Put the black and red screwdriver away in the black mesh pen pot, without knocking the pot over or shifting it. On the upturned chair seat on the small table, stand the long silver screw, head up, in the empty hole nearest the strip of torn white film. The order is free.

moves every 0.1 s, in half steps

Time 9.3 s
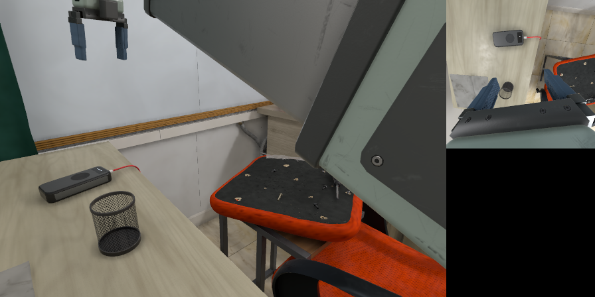C519 R429497413486599507555501584094e450449390

hold
R507502503500498500500
R518506506502494500496
R538514514503488497500
R560520521505482497496
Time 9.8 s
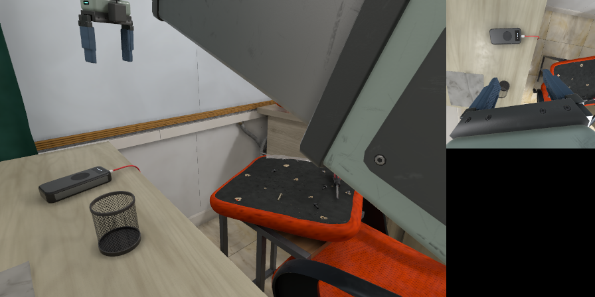C519 R434499415487599508550499587087e453450390

R580528529507476496500
R595532531507472494497
R605536535508470492500
R605536535508470492496
R603536536508470492500
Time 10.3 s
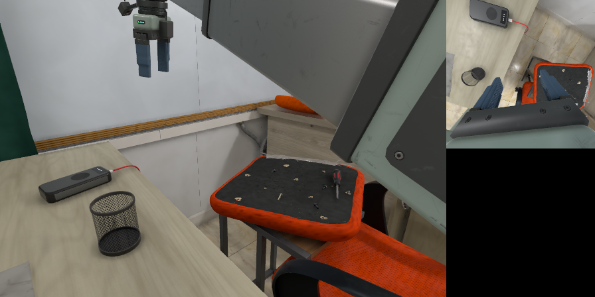C519 R459507423490599512526491596079e474458395

R605536537508468492496
R605536535508468492500
R605536535506470492496
R603534536506470492500
R603534536506470492496
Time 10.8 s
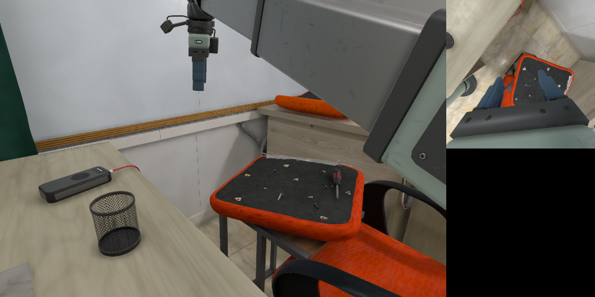C519 R486517433492598516497484599068e497467401

R603536536508470490500
R603536536508470490497
R603534536506470490500
R605536535506468490496
R600536534506470490500
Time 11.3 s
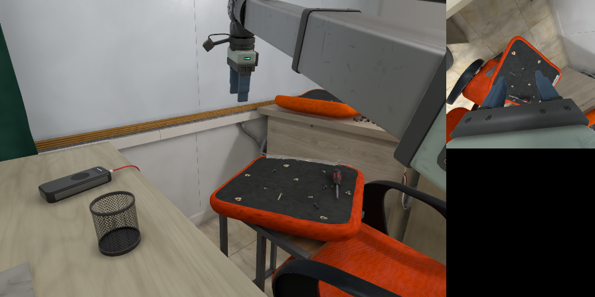C519 R513526442495598520468479593060e520475406

R605536535508470490497
R605536535506470488500
R605540535506470488496
R601544536506472488500
R598544535506472490500
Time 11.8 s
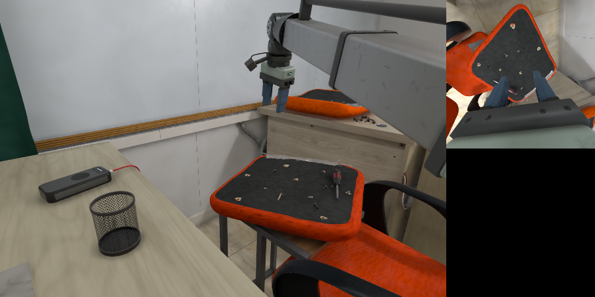C519 R541537451499597524443479580053e543485412

R596546533504472489500
R598550533504474489496
R596554533504474489500
R594558532504476491500
R590560533504478491500
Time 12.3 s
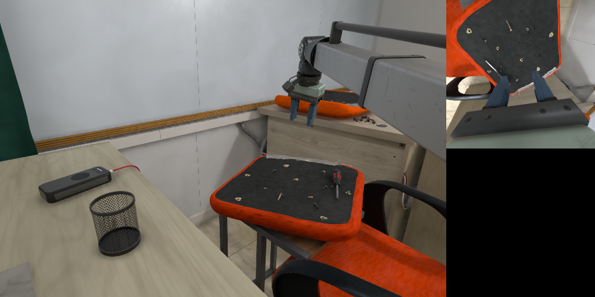C519 R565550459501596528425482563049e564497418

R589566531504478491500
R587570529504478491500
R584574528504480491497
R578576527502482491497
R578582527502484491497
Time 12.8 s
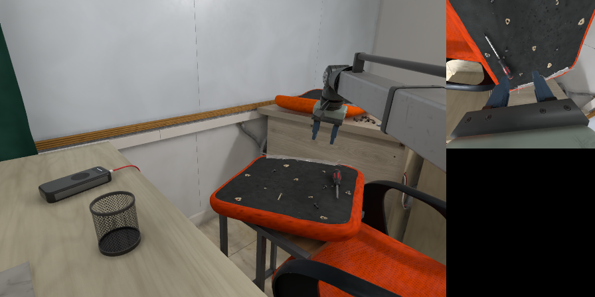C519 R587570467503595530413487548046e582515424

R574582526503484493500
R573582524503484493500
R571576523503486493500
R560568521503488493500
R547552516501490494500
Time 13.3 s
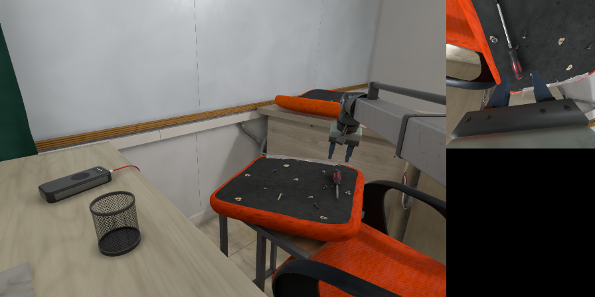C519 R605589473504594533407492536046e598533429

R533534511501494496500
R515518505500496498500
R505508503
hold
R500500500
hold
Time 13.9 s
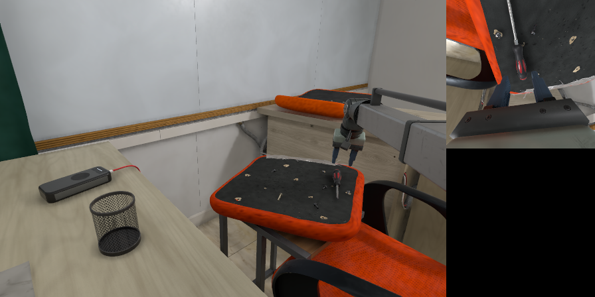C519 R608593474505594533406493534046e602537430

R500510502
R500526508500502500500
R502546516
R501558522500502502500
R503562522
